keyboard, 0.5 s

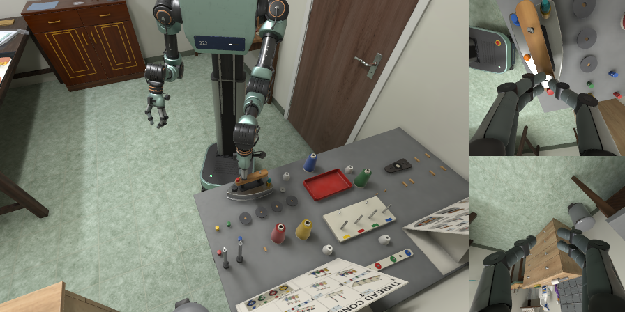R -376 754 851, -15 91 -37, 88 -5 -48, 32, tips 0 -25 145, 12 24 147, -12 24 147. L 34 795 580, 0 100 1, 3 1 -100, 4, tips 0 11 146, 12 -9 147, -12 -12 147. Base. Camera 942, 0 76 65, 100 0 0

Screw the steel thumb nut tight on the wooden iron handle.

L> r1 w1 thumb 0 1 0 middle 0 4 0
